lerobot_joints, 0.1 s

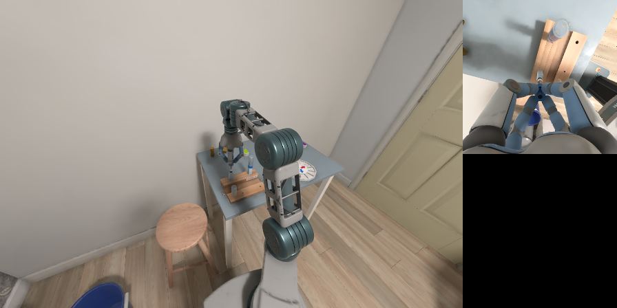R joints 33 -42 17 78 0 84 -150, 596 -28 183, 0 0 -100, -94 35 0, 16, tips 0 -17 158, 18 0 157, 0 18 158, -18 0 157. Torso joints 497. Base. Camera 23 139 671, 76 -22 -60, -28 -96 0
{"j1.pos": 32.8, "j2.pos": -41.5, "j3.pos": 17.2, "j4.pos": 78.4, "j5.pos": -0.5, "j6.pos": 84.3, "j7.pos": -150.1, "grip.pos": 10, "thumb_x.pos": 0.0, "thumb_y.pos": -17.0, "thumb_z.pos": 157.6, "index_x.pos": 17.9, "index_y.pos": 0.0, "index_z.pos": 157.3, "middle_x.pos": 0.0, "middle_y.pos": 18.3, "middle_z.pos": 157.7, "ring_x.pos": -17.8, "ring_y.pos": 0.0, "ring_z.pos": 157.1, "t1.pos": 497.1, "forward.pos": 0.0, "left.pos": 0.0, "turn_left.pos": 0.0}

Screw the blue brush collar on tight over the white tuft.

{"j1.pos": 33.4, "j2.pos": -42.4, "j3.pos": 17.7, "j4.pos": 80.9, "j5.pos": -0.3, "j6.pos": 81.3, "j7.pos": -150.0, "grip.pos": 1, "thumb_x.pos": 0.0, "thumb_y.pos": -13.4, "thumb_z.pos": 156.4, "index_x.pos": 13.4, "index_y.pos": 0.0, "index_z.pos": 155.2, "middle_x.pos": 0.0, "middle_y.pos": 12.8, "middle_z.pos": 155.5, "ring_x.pos": -14.3, "ring_y.pos": 0.0, "ring_z.pos": 155.8, "t1.pos": 497.1, "forward.pos": 0.0, "left.pos": 0.0, "turn_left.pos": 0.0}
